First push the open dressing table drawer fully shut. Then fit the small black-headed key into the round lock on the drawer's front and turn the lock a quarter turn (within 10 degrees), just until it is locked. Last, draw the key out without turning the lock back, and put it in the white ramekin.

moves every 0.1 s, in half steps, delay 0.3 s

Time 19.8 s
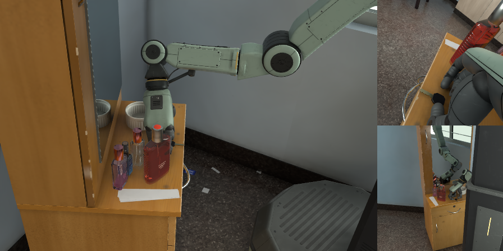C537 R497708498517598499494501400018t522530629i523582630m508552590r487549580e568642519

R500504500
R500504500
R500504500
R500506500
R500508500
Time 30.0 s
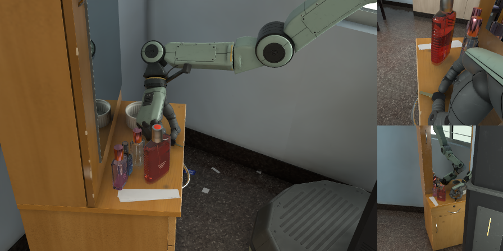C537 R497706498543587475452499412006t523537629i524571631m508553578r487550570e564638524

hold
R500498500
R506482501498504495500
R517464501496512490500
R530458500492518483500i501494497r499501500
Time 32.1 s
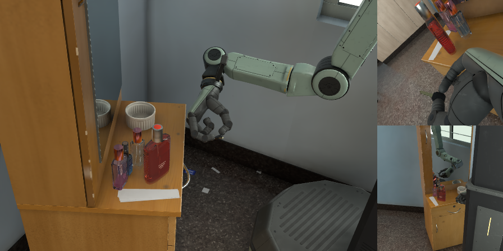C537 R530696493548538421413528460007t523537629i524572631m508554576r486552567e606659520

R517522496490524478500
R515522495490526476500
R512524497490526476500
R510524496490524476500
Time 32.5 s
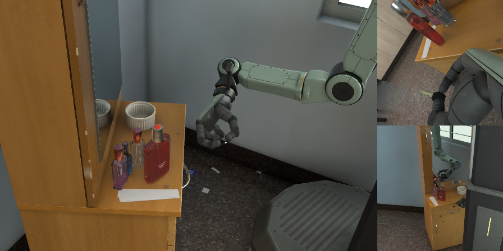C537 R534700491538523410413541474007t523537629i524572631m508554576r486552567e616661517

R510522496490524476500
R508522497490526478500
R503522497490526478500
R504524495490526476500
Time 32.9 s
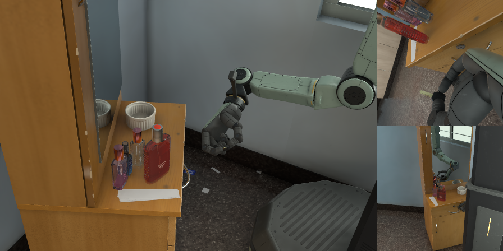C537 R536705490523510403418555487007t523537629i524572631m508554576r486552567e623662514

R502524494490526476500
R500522496490526476500t499506497i501494497
R497520497490526476500t499505498
R495518496490526476500
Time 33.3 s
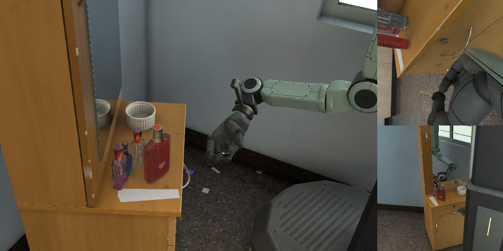C537 R537709489504500400427569497007t523537629i524572631m508554576r486552567e630662510

R495518496490526476500
R494518498490526476500
R493518497490526476500
R491516496490524478500
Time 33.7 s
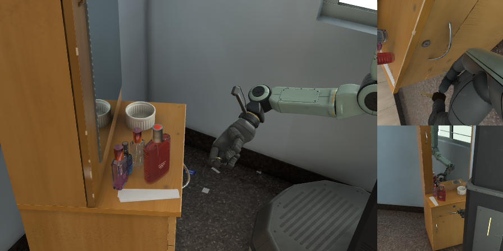C537 R535713488484494402441581505007t522537629i524571631m508554576r486552567e636661507

R489514495490526478500
R487512495490526476500
R486510496490526476500t501506497
R484510497490526476500t501505498
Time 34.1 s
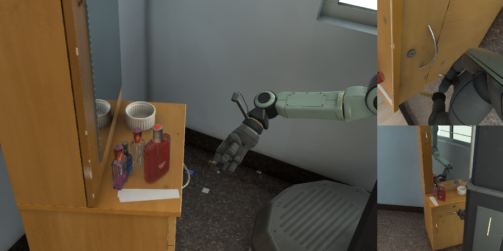C537 R532717488464491407458590507007t522537629i524571631m508554576r486552567e640661506

R482510497490526476500
R479508498490526476500
R479506498490526476500
R477504497490524476500
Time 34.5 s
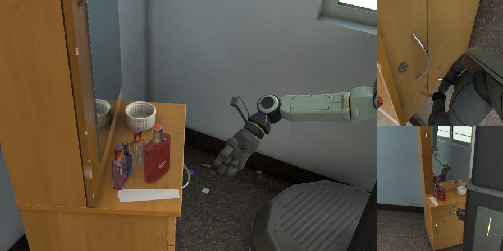C537 R528720488444492417476597507007t522537629i524571631m508554576r486552567e644660505

R476504496490524478500
R479500498491520481500
R485498500495514487500
R491500501498508495500
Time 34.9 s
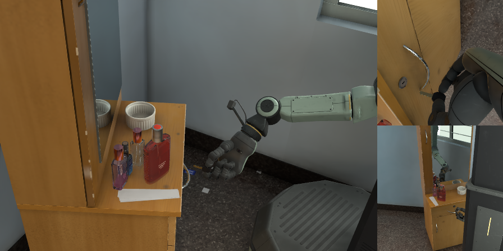C537 R522721487429498430495600502007t522537629i524571630m508554576r486552567e646660507

hold
hold
hold
hold
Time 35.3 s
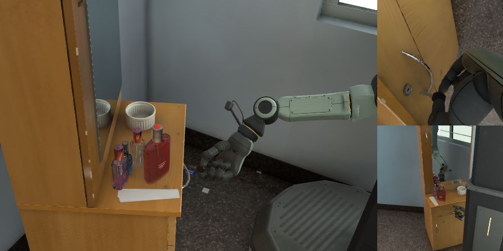C537 R519721488422501437503600498007t522537629i524571630m508554576r486552567e645660508

R496500500498500499500
R489502500
R482502501
R480502500498500499500
R482500501
R487502501
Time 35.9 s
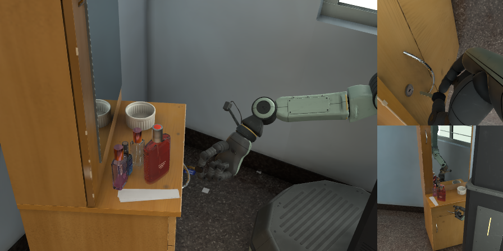C537 R517722488422501437503600498007t522537629i524571630m508554576r486552567e644661509

hold
R498500499499502502500
hold
R502500501500500500500
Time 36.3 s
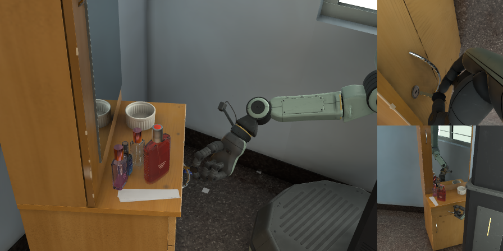C537 R514722488422501437503600497007t522537629i524571630m508554576r486552567e640661509

hold
hold
R496498500
R493498501
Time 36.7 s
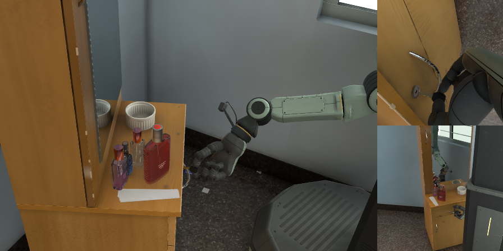C537 R514722488422500437503600496007t522537629i524571630m508554576r486552567e640661509

hold
R497500501
R497500501
R497500501
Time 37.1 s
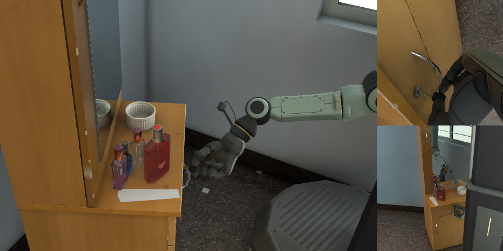C537 R513722488422500437503600496007t522537629i524571630m508554576r486552567e639661509

R497500501
R497500503
hold
hold
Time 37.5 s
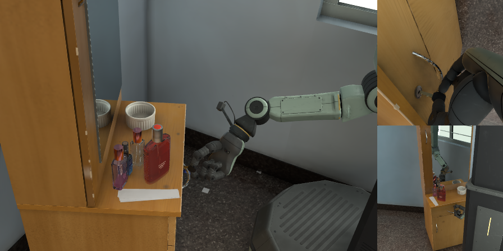C537 R513722488422500437503600496007t522537629i524571630m508554576r486552567e639661509

R498500504t501507496
Rt501508496i501492497
R497498503t502510495i502491496
R497498503t502511495i502490495
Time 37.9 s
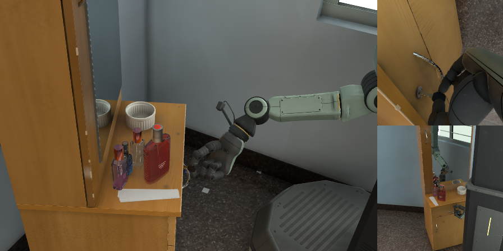C537 R512722488422500437503600496007t522537629i524571630m508554576r486552567e638661509

Rt502512494i502488494
hold
hold
R498500504
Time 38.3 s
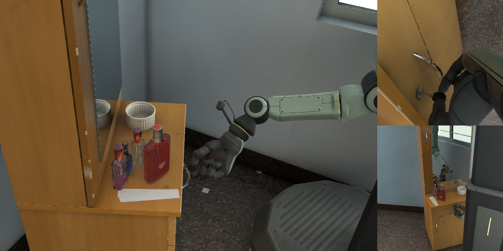C537 R512722489422500437503600496006t522537628i524572631m508554576r486552567e638661509

R499500508
R499502508
R497502507
R497500507
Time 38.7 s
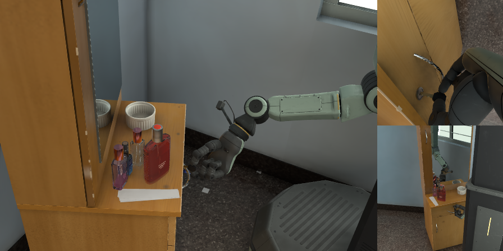C537 R512722489422500437503600496006t522537628i524572631m508554576r486552567e638661509

R496500509
R494500508
R495500507
Rt502508496i502491495
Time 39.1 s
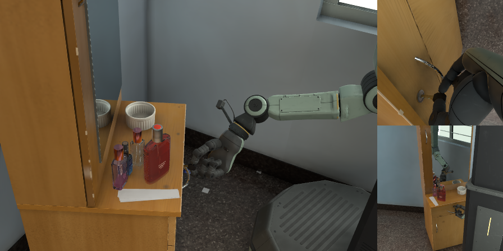C537 R512722491422500437503600496006t522537628i524572631m508554576r486552567e638661509

R497500503t501505498i501494497
R497500503500504500500
R496500500500508500500
R496500498500512500500
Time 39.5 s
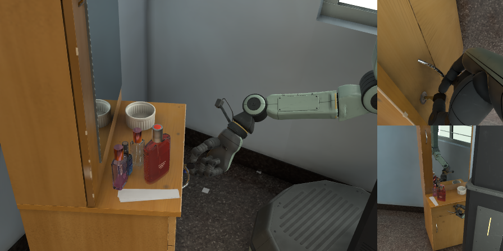C537 R512722492422500437503600496006t522537628i524572631m508554576r486552567e637661509

R498500499500518500500
R501500498500520500500
R501500498500520500500
R499502497500522500500
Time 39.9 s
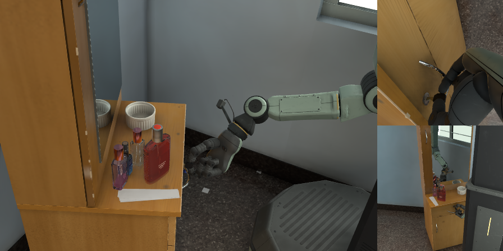C537 R510722493418500443502600496006t522537628i524572631m508554576r486552567e638661509

R499502497500522500500
R499500497500522500500
R496500498500520500500t501505498
R496500498
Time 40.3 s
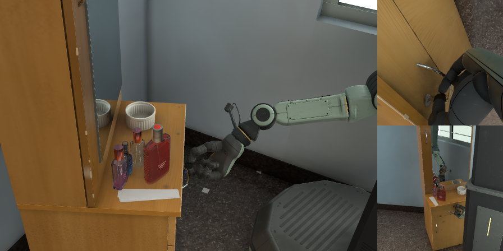C537 R510722493410500457502600496007t522537628i524572631m508554576r486552567e643661510

R498500499t502507497i502492496
Rt502508496i502491495
Rt501507497i501492496
Rt501506498i501494497
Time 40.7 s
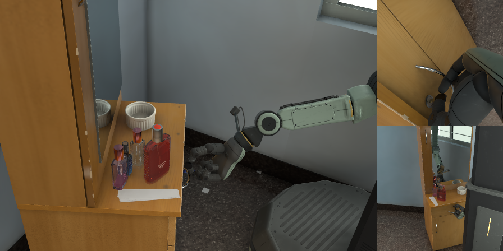C537 R510722493405500467501600496007t522537629i524572631m508554576r486552567e645660512

Rt500502499i500498499
Rt500499500i501500500
Ri500501500
Rt500498500i500502500
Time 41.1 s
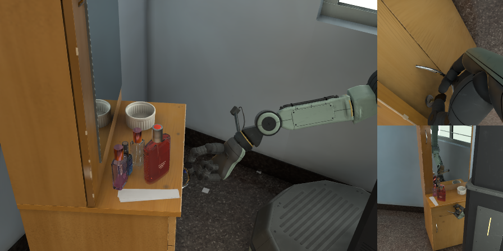C537 R510722493405500467501600496007t523537629i524571631m508554576r486552567e645660512

hold
Rt500497500i499504500
Ri499505500
Rt500499500i499506500
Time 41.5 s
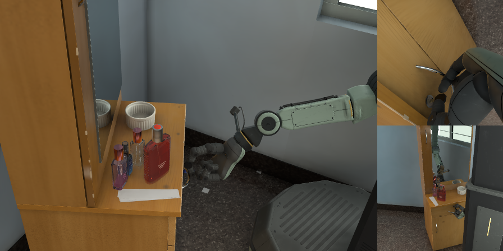C537 R509722493406500467501600496009t523535629i524572631m508554576r486552567e645660512

hold
R501502498498500499500t500501500i500505501
R501502498499500493500i500505502
R501500498500500485500i500505502
R503498499500500485500i500504502
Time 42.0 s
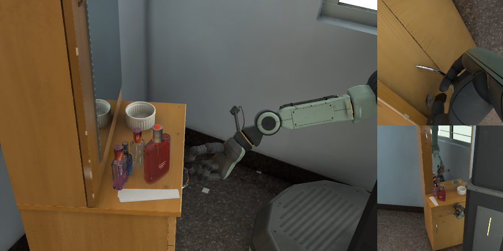C537 R509722493405500467501600496012t523533629i524575629m508554576r486552567e645660512

R506498501499500487500i500501501m500500501r500500501
R517498501499500491500i500499499m500499506r500498505
R529498499501500494500m500498509r500499506
R536500498m500498509r500499506
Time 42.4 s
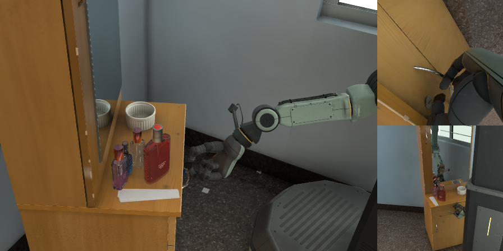C537 R510722493406508467510599496014t523534629i524580631m508554576r486552567e644661512

R535500500i499499500m500500507r501499506
R524500499m500501505r501498505
Rt500501500r501498504
Rr500499503
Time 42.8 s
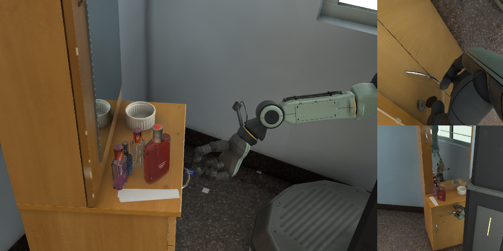C537 R516722493406513467516599496012t523534629i524579631m508552584r486551573e648660512

hold
hold
Rt500497505i499505506
Rt500484516i497519517
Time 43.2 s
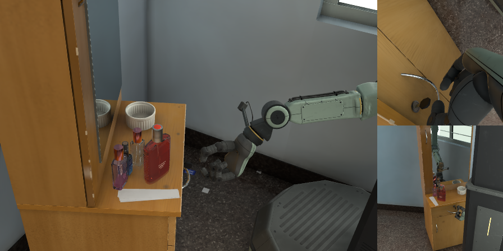C537 R519722493406513467515599496012t523534629i523578631m508552589r487548579e651659512

Rt501466520i496536518
Rt499460513i498535510
Rt498469503i500526500
Rt497484498
hold
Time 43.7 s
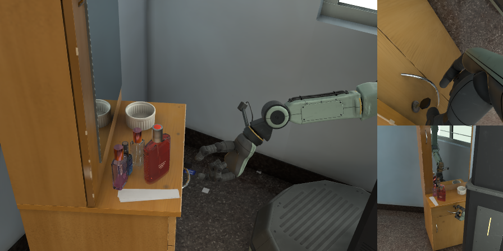C537 R519722493406513467515599496038t523518644i520599648m508553589r487548580e651659512

Ri500501500
Rt499503501i500496501
R499500502503498497500t500509501i500489502
R499498502510494491500t500513501i500487501
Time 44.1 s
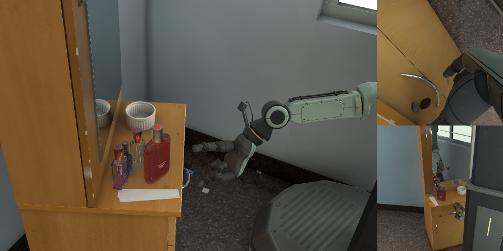C537 R519722493406513467515599496082t520488647i520625648m508553589r487548580e651659512

R499496502516488487500t500513500i500488500
R497494501522484483500t500511500i500489500
R497494501527486483500t500511500i500490500
R497494501528486486500t500511500i500489500
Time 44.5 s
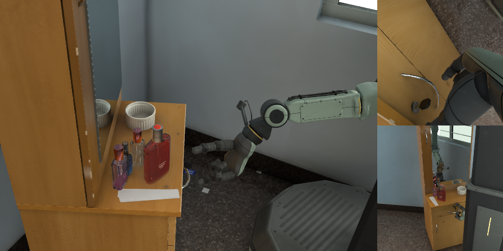C537 R519722493408517466518598500069t520496649i520615650m508553589r487548580e650659512

R497496501528486486500t500511500i500489500
R496494500530488487500t500511500i500489500
R496494498531488489500t500511500i500489500
R496494498531488489500t499510500i500489500
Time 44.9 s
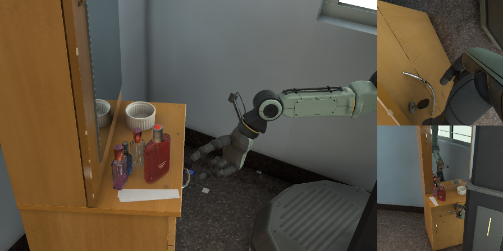C537 R519722493415535460528594521048t520510649i520601650m508553589r487548580e645660513

R499496497533490490500t500509500i501489500
R499496497531490494500t500509500i500496500
R499498497533490494500t500508500i500496500
R498498499533490494500t500501499i500496499r500500499
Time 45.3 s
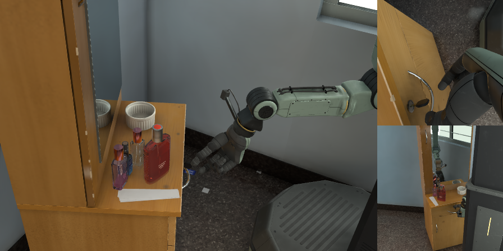C537 R519721493422549462533585542030t520522649i520589650m508553589r487548580e639661513

R499496497534490497500t500499500i499500500r500500499
R499498497533492499500t500501500i500498500r500501500
R499498497532492501500t501506499i501496499r500500499
R500498496532492501500t500499500i500501500r500500501
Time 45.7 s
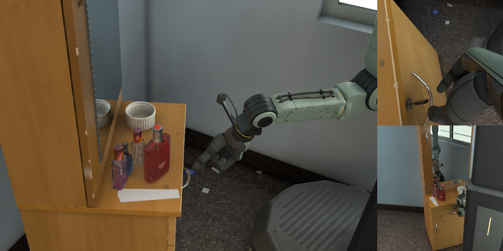C537 R519721493428563471532567566015t520532648i520580650m508553589r487548580e634662513

R502500496533492503500t500501500i500500501
R502498496534492506500t500505499i500495499m500500499r500500499
R502498496533494505500t500498500i500501500m499500500r500500499
R500500496532494507500t500499501i500501500m500500501r500500501
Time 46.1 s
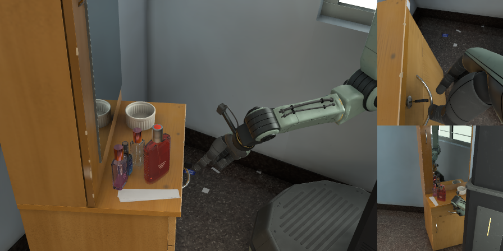C537 R519721493430569484527548583012t520534648i521578649m508553589r487549579e631662512

R501502498534494508500m500500501r500500501
R502502496533494510500
R502500496528494510500t500501500
R501500498522496509500
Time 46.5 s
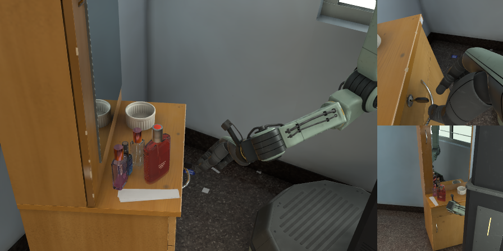C537 R519721493427568498521526594014t520533648i521579650m508553589r487548579e628662511

R501500498512498507500
hold
hold
R488500502
